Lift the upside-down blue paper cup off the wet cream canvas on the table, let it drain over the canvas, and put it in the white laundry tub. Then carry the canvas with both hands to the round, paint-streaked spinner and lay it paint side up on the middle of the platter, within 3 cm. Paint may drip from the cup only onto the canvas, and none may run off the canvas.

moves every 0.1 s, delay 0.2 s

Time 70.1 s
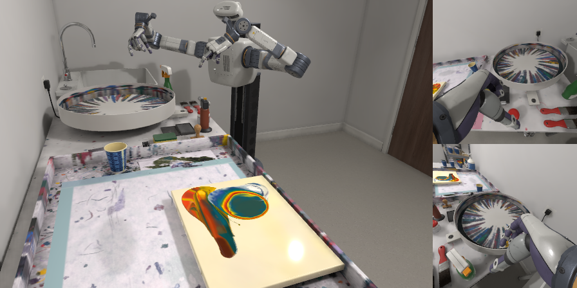C525 R401573699533590471448492415030t515488623i520535610m506531578r488607622l484531592e397570807 L492573631468590530579508561035t515512623i520462568m506463569r487393622l481465559e598576633

Ri500498495m500503496l500499496 B519535490
Ri500498495m500503496l500499496 B519537490
Ri500499495m500503496l500499496 B521540489
Ri500499495m500502497l500499496 B522543488
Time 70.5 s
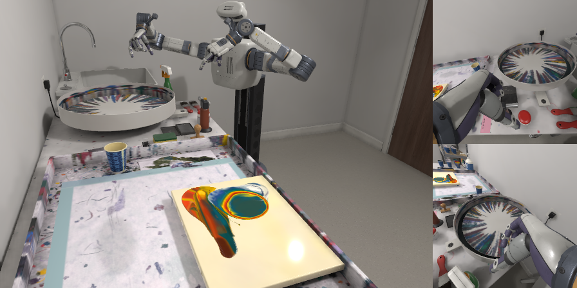C525 R405573686532590470445492417030t515488623i519532603m505535572r488607622l484529586e404570795 L494573616469590531581508559035t515512623i520462568m506463569r487393622l481465559e600576616

Ri500499495l500500496 B523546487
Ri500499495l500500496 B524548487
Ri500499495l500500496 B524551487
Ri500499495l500500495 B525554486
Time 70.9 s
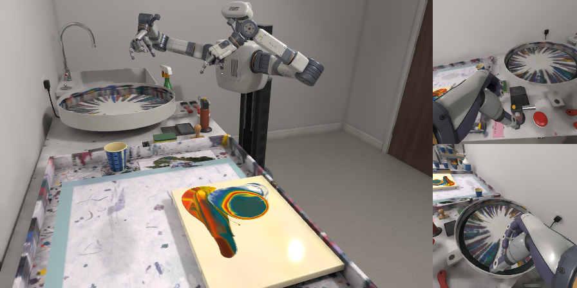C525 R410573671531590469442492419031t515488623i519530596m505537569r488607622l484528581e414570780 L496573597470590532583508556035t515512623i520462568m506463569r487393622l481465559e602576592

Ri500500495l500500495 B526556485
Ri500500495l500500496 B526558484
Ri500500495l500501496 B526561483
Ri500501495l500501496 B526563483
